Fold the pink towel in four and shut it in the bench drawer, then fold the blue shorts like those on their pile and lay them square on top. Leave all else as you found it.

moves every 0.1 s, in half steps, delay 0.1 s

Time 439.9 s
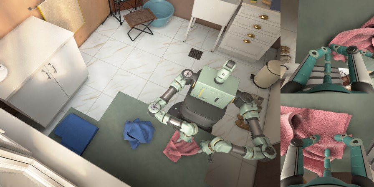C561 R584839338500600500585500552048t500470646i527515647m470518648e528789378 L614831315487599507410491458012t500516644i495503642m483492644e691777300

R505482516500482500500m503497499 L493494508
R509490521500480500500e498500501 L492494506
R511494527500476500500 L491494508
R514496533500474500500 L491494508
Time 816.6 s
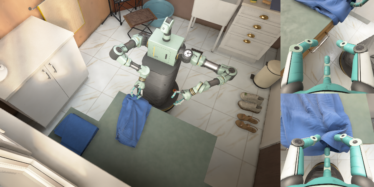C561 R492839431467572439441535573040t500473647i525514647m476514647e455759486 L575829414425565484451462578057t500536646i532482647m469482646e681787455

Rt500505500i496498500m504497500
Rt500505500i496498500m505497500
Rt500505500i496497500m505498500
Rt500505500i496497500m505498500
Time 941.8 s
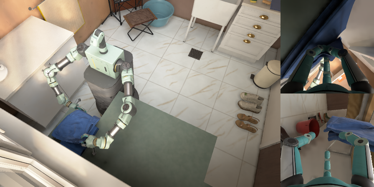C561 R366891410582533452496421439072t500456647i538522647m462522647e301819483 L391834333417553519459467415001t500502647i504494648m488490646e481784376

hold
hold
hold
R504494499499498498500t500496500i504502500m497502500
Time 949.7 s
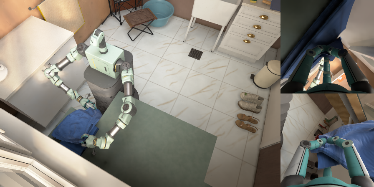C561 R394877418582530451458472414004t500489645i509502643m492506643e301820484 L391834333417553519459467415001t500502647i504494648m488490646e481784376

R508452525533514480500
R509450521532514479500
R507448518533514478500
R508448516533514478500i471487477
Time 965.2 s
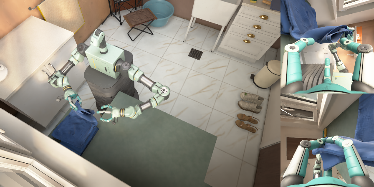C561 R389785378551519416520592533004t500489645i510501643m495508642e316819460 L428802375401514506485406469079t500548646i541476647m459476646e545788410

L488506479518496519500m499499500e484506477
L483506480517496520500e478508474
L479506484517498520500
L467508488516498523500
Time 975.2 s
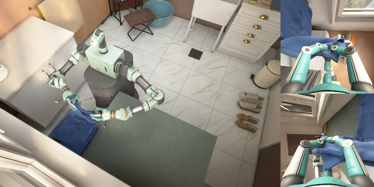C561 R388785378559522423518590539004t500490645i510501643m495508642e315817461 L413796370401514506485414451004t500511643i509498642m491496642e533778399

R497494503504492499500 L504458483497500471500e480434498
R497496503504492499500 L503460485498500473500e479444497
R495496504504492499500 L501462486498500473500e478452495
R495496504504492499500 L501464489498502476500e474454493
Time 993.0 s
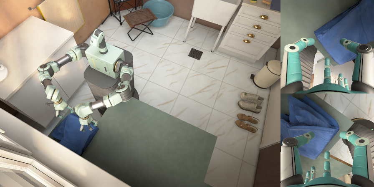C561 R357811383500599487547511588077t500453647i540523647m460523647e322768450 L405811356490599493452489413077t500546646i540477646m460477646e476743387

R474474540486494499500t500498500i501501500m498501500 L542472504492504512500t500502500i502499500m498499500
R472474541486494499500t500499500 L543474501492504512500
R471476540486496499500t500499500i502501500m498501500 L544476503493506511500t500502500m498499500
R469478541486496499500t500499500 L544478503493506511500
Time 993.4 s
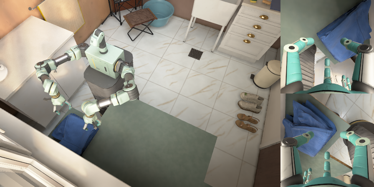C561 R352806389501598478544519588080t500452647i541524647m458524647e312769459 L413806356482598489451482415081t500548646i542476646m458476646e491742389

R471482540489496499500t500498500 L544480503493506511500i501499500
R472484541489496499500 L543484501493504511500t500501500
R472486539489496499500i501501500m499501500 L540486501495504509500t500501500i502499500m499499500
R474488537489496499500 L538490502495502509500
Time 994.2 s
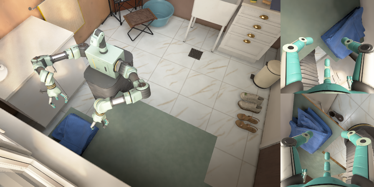C561 R344802400503594467541529587085t500449647i543525647m457525647e302772471 L425803356471595485450472418085t500550646i544475646m457475646e507746392

hold
hold
hold
hold
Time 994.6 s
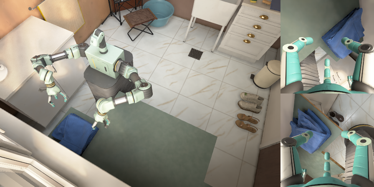C561 R343802401504594466540530586085t500449647i544525647m456525647e301772474 L426803356470594484450470419085t500550646i544475646m456475646e509747393

hold
R501496502 L501498502
R500498500
L502498499
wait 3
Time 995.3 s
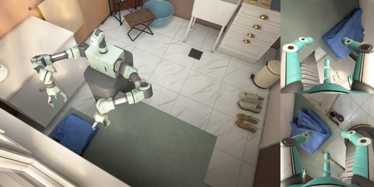C561 R343803401504594466540530586085t500449647i544525647m456525647e301772473 L427803355470594484450470419085t500550646i544475646m456475646e509747393

R501494507t500497500i502502500m498502500 L502494506t500503500i503499500m497499500
R499492511t500496500i504502500m496502500 L506492508t500504500i503498500m496498500
R498490517t500495500i504503500m496503500 L512490511t500505500i504497500m495497500
R497488521i503502500m497502500 L513488513498500501500i503498500m497498500
R496486524498500501500t500496500i504502500m496502500 L516486516t500505500i504498500m496498500
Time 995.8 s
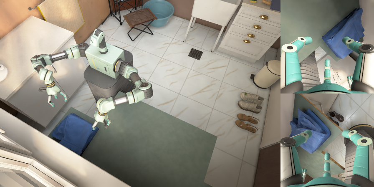C561 R342802402504594466540530587094t500445647i547527647m453527647e300772474 L428802356470594484450470419094t500555646i547473646m452473646e511747394

R496486527t500497500 L518484516t500503500
R496484529t500495500i505502500m495503500 L520484517498500501500t500505500i505497500m496497500
R497484531497500500500t500497500i503502500m497502500 L521484516t500503500i503498500m497498500
R496482532t500495500i505503500m495503500 L522482518t500505500i505497500m495497500e517494514
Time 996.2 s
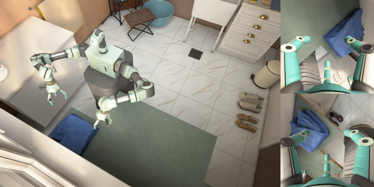C561 R342800406503594465540531586101t500441647i551529647m449529647e299771477 L430800358469594484450469419101t500559646i550471646m449471646e514747395

R495482535t500497500i502502500m498501500 L522482518497500500500t500502500i502499500m498499500
R495482535498500501500t500495500i505503500m495503500 L524480519t500505500i505497500m495497500
R495482535t500498500i502501500m498501500 L522482521497500500500t500502500i502499500m498499500
R495482535497500503500t500495500i505503500m495503500 L524480519498500501500t500506500i505497500m495497500
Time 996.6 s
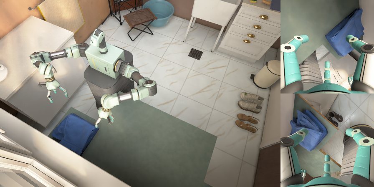C561 R341797411503593464540532586113t500435647i556532647m444532647e297770482 L434797361469593482450468419113t500564647i555468647m445468647e518747398

R495482535t500497500i503501500m497501500 L524482519498500501500t500502500i502499500m498499500
R495482535t500494500i505503500m495503500 L525480521498500501500t500506500i506497500m495497500
R495482535498500501500t500497500i503501500m497502500 L525480521498500501500t500502500i502499500m498499500
R495482535t500494500i505503500m495503500 L524480519497500503500t500506500i506497500m494497500
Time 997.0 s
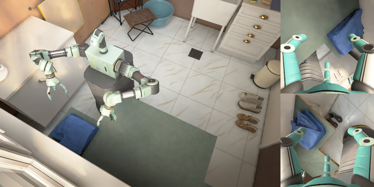C561 R340795416502593463540534585121t500431647i559534647m441534647e296769485 L437795363468593482451467420120t500568647i559466647m441466647e521747400

R496482532498500501500t500497500i503502500m497502500 L522482518t500502500i502499500m498499500
R494482531t500495500i505503500m495503500 L521484516t500506500i505497500m494497500
R496484529498500501500i502502500m498501500 L520484515t500502500i502499500m498499500
R496486527t500495500i504503500m496502500 L518486516499500498500t500506500i505497500m495497500e513512503
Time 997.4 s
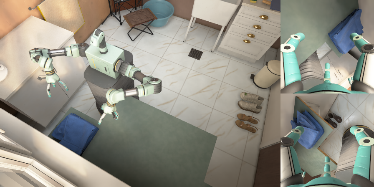C561 R340792421501592462539535585133t500426647i564537647m435537647e294767489 L441793366467592480451465420131t500573647i564463647m437463647e526748403

R498488525t500497500i502501500 L517486514497500500500t500502500i502499500m498499500e511514501
R499488521t500495500i505502500m495503500 L514488514t500506500i505497500m495497500
R500490518497500500500 L512490511
R497492513
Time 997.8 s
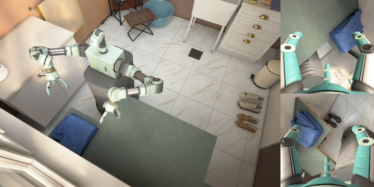C561 R339791425501592461539535585142t500420647i569540647m431540647e294766492 L444791368467592479451465420142t500579647i568461647m432461647e528750404

L504494505
hold
hold
R501498502
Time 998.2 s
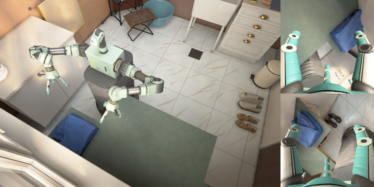C561 R339790426501592460539536585142t500418647i572541647m428541647e293767493 L445790369467592479451465420142t500582647i571459647m429459647e529751404

hold
hold
hold
hold
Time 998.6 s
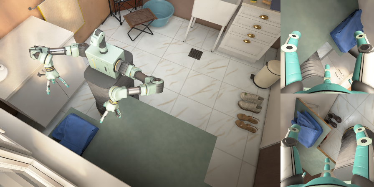C561 R339790426501592460539536585142t500418647i572541647m428541647e293767493 L445790369467592479451465420142t500582647i571459647m429459647e529751404

hold
hold
hold
hold
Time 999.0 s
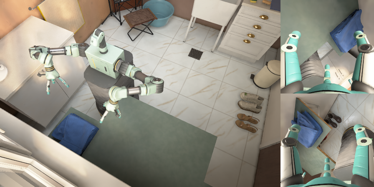C561 R339790426501592460539536585142t500418647i572541647m428541647e293767493 L445790369467592479451465420142t500582647i571459647m429459647e529751404

done
